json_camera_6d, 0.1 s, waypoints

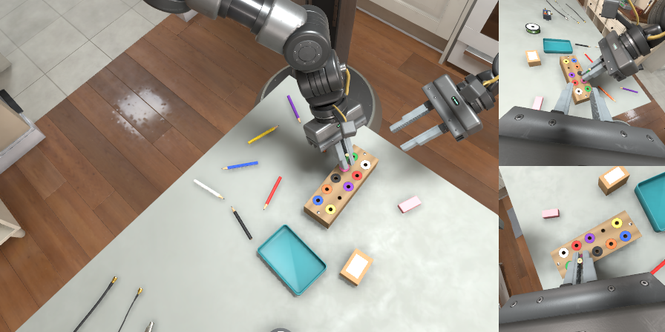R 202 -10 782, 38 73 57, -84 53 -13, 6. L 293 -57 717, -74 50 46, -33 -86 39, 32. Camera 793, -13 -42 -90
{"right": {"position": [0.202, -0.010, 0.782], "rotation": [0.397, 0.423, -0.814, -0.837, 0.531, -0.132], "gripper": 0.006}, "left": {"position": [0.293, -0.057, 0.717], "rotation": [-0.587, -0.140, -0.798, -0.332, -0.857, 0.395], "gripper": 0.032}}

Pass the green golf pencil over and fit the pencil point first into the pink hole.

{"right": {"position": [0.202, -0.011, 0.781], "rotation": [0.397, 0.422, -0.815, -0.834, 0.536, -0.128], "gripper": 0.032}, "left": {"position": [0.293, -0.057, 0.717], "rotation": [-0.584, -0.143, -0.799, -0.334, -0.855, 0.397], "gripper": 0.032}}
